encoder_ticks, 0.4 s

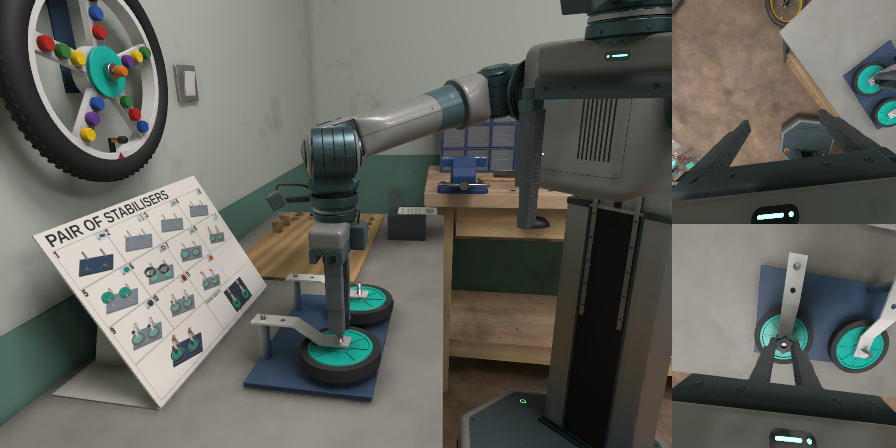R joints 77 13 -78 79 75 -97 108, 666 -19 95, 0 0 -100, -69 -72 0, 28. L joints 107 52 -89 107 104 -100 71, 563 301 304, 0 0 -100, 26 -97 0, 128. Torso joints 679. Base. Camera 978 519 442, -48 -83 -29, -86 51 -4
2924,2199,1166,2951,2906,949,3275,28,3264,2639,1031,3266,3229,909,2859,128,679,0,0,2048

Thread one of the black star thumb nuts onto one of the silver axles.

2915,2198,1162,2947,2898,957,3273,0,3264,2639,1031,3266,3229,909,2859,128,679,0,0,2048
